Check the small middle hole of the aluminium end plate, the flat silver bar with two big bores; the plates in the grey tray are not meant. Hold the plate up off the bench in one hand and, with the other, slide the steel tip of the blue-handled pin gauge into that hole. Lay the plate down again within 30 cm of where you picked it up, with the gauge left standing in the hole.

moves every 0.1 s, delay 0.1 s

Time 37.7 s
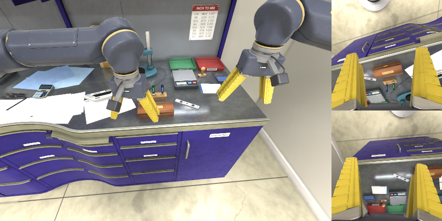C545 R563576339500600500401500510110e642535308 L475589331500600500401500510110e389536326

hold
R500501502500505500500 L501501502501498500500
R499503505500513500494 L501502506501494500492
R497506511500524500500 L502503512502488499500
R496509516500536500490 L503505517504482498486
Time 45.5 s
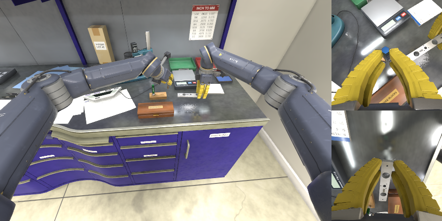C545 R551628411500600500502500400022e598569339 L505609418537571561585500448009e411567335

R499500502500492500500 L525497477501521498500
L524497478502520497500
L525500483502516497500
R500500500500500501500 L526504490501512498500
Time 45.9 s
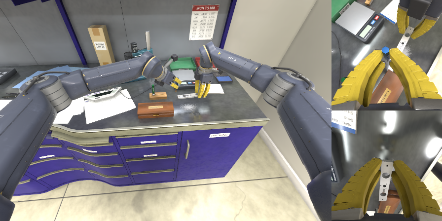C545 R551628412500600500517500401022e597568339 L514608409553569549568499427009e410569335

L527506497501508499500
L525506502501505499500
L520506504501503499500
L517506503
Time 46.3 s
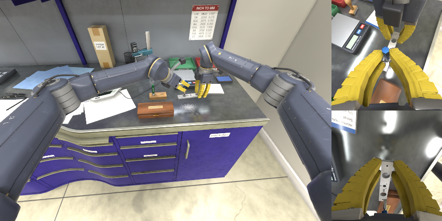C545 R551628412500600500517500402022e597569339 L527610406562567541555499417009e416572336

L510504501
hold
hold
hold
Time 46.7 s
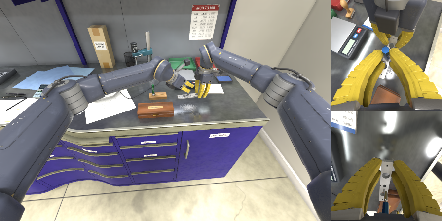C545 R551628412500600500517500402022e597569339 L531612407563566540554500416009e421573337

hold
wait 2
L504501503500500498500
L508502505500499497500
L509503505
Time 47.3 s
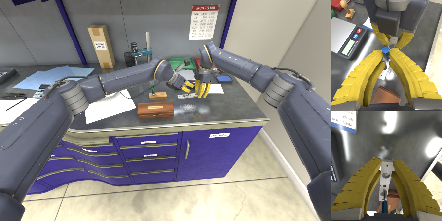C545 R551628412500600500517500401022e597569339 L532612407564565540554498416009e421574337

L507501504
L504501503
hold
hold
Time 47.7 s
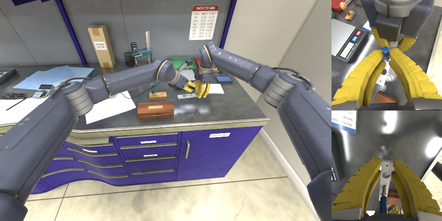C545 R551628412500600500517500401022e597569339 L535613409565564541555498416009e424575337

hold
hold
hold
L500500499
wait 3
L499501500
L499502500
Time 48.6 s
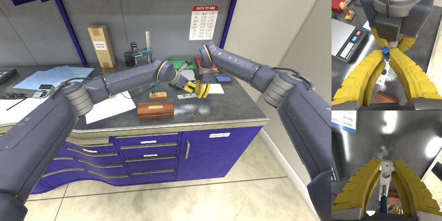C545 R551628412500600500517500401022e597569339 L535613409565564541555498416009e424575337

L500503500
L500503500
L500503500
L500503500
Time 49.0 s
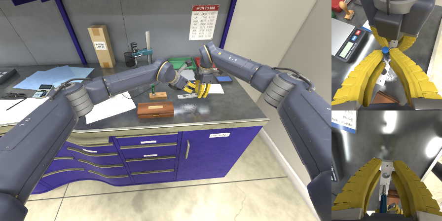C545 R551628412500600500517500401022e597569339 L535614409565564541555498416009e424576337

L500502500
L500501500
hold
hold
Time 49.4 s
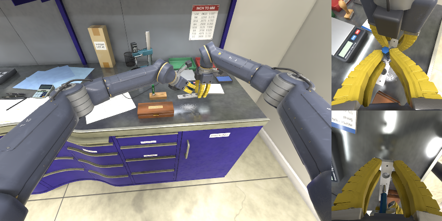C545 R551628412500600500517500401022e597569339 L535615409565564541555498416009e425576337

hold
L500501500
hold
L500502500
L500502500
L500502500
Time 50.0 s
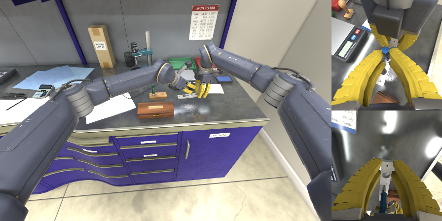C545 R551628412500600500517500401022e597569339 L535615409565564541555498416009e425577337

hold
hold
R500507500 L500508500
R500516500 L500517500
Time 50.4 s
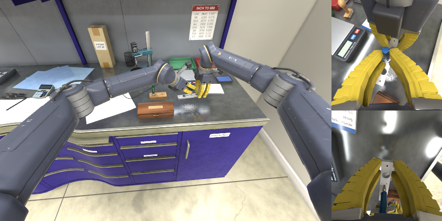C545 R551628412500600500517500401022e597569339 L535616409565564541555498416009e425577336

R500524500 L500525500
R500527500 L500527500
R500525500 L500525500
R500522500 L500521500
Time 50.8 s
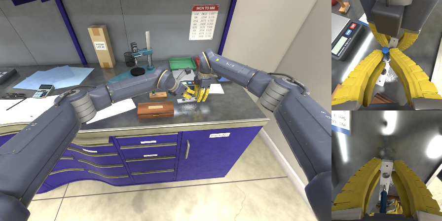C545 R551637412500600500517500402022e596574339 L535625409565564541555498416009e426583335

R500516499 L500516500
R500511500 L500511500
R500505500 L500506500
hold
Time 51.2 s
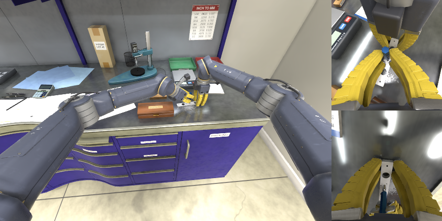C545 R551645412500600500517500401022e594578338 L535632409565564541555498416009e427587334

hold
R500500500500499499523 L499501500500500500525
hold
R500500500500500500500
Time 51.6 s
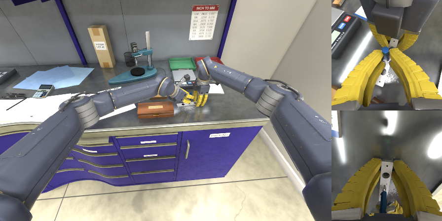C545 R550645412500600500517500402022e594578338 L535632409565564541555498416009e427587334

hold
hold
R500500500
hold
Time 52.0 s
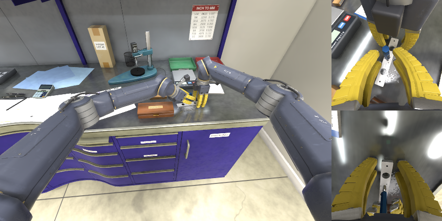C545 R551645412500600500517500402043e594578338 L535633409565564541555498416034e427587334

hold
hold
hold
R504492500 L494496496
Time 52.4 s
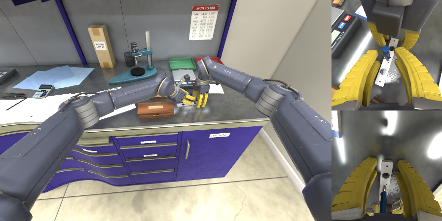C545 R551645412500600500517500402043e594578338 L535633409565564541555498416035e427587334

R508483501 L486491491
R514473503 L480484487
R519467504 L478478486
R524462504 L476470485
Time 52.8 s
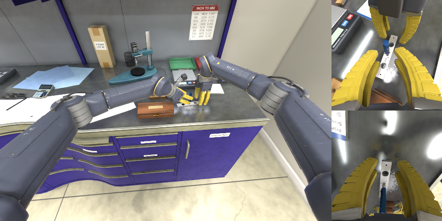C545 R554639413500600500518500402043e597574338 L530629405565564541555498417035e420586333

R526462504 L477465485
R521471504 L482470488
R514481503 L489481492
R506491501 L495491497
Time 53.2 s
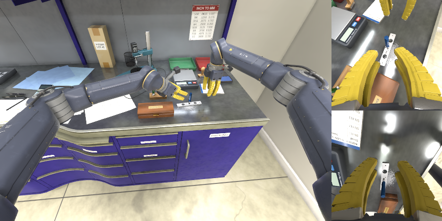C545 R564624415500600500517500402043e603565337 L520616400565564542555499417035e407579332

hold
R500500500
hold
hold
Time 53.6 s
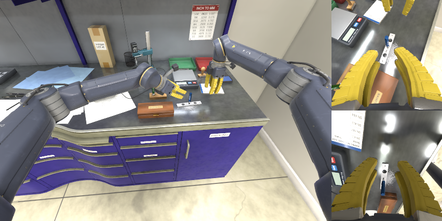C545 R565621415500600500517500402043e604563337 L519614399565564541555498416035e405577332

hold
hold
hold
hold
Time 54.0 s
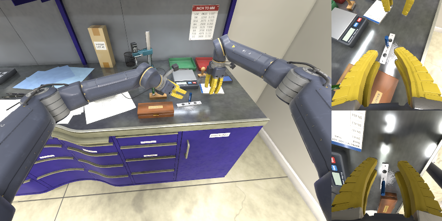C545 R565621415500600500517500402043e603563337 L519614399565564541555498416035e406577332

hold
hold
hold
hold
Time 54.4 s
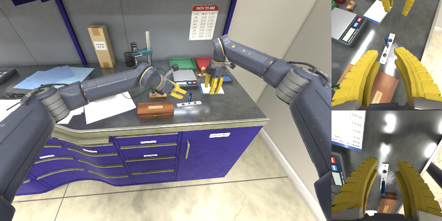C545 R565621415500600500517500402043e603563337 L519614399565564541555498416035e406577332

done
